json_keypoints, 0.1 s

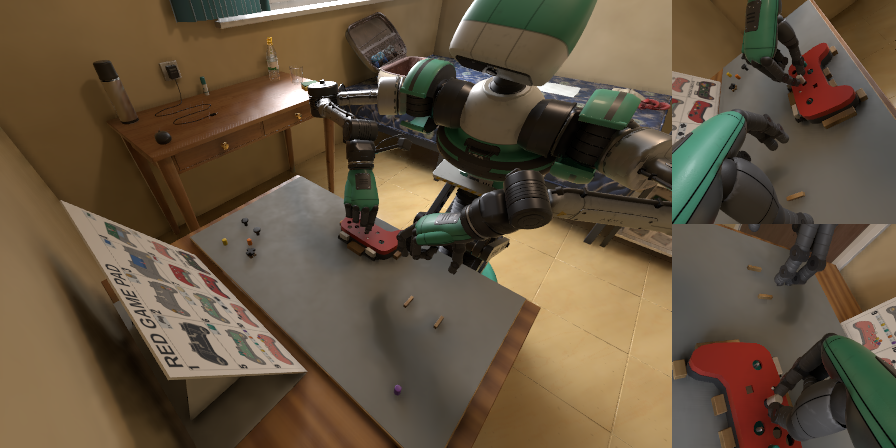R 471 -107 73, 0 0 -100, 72 70 0, 1, tips 15 35 124, 16 57 126, 7 45 63, -10 42 56, -22 42 51. L 503 73 117, 0 0 -100, -16 99 0, 78, tips 15 0 124, 24 -93 125, 6 -94 125, -10 -40 66, -21 -39 60. Base. Camera 913 213 564, -54 -52 -67, -68 73 -2
{"right": {"points": [470.5, -106.9, 192.8, 463.1, -114.1, 72.8, 477.9, -99.8, 72.8], "thumb": [14.8, 35.2, 124.2], "index": [15.9, 56.6, 125.7], "middle": [6.7, 45.1, 63.0], "ring": [-9.8, 42.2, 55.8], "little": [-22.2, 42.1, 50.8]}, "left": {"points": [502.6, 72.5, 236.5, 494.9, 121.0, 116.6, 510.9, 24.5, 116.4], "thumb": [14.7, -0.4, 124.2], "index": [23.8, -93.1, 125.5], "middle": [6.0, -93.5, 125.4], "ring": [-10.1, -40.2, 66.1], "little": [-21.3, -38.8, 59.7]}, "base": [0.0, 0.0, 0.000]}

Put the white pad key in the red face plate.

{"right": {"points": [470.2, -107.7, 189.4, 463.0, -114.7, 69.4, 477.4, -100.8, 69.4], "thumb": [16.7, 44.6, 121.3], "index": [17.7, 47.6, 122.3], "middle": [6.7, 45.1, 62.8], "ring": [-9.8, 42.4, 55.7], "little": [-21.9, 42.1, 50.7]}, "left": {"points": [502.6, 72.5, 236.5, 494.9, 121.3, 116.6, 511.0, 24.2, 116.4], "middle": [5.8, -93.0, 125.4], "little": [-21.1, -38.8, 59.8]}}
